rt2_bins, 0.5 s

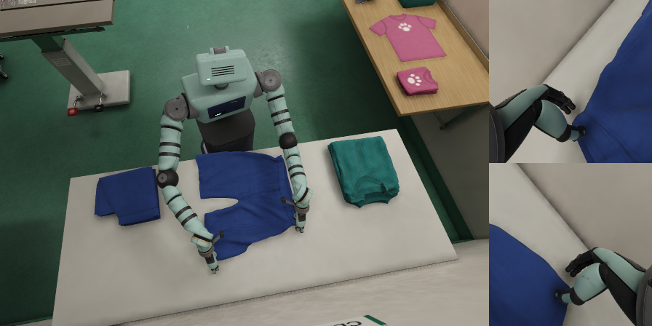R 747 -301 25, -2 0 -100, 99 -15 -2, 35, tips 13 16 104, 18 63 105, 4 63 105. L 733 118 27, -2 0 -100, -98 21 2, 34, tips 12 -16 104, 17 -62 105, 3 -62 105. Base. Camera 773 -165 1147, -35 14 -93, 37 93 0

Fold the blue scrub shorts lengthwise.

0 128 128 116 128 128 128 147 128 128 128 128 128 128 128 128 128 128 129 116 128 128 128 150 128 128 128 128 128 128 128 128 128 128 128 128
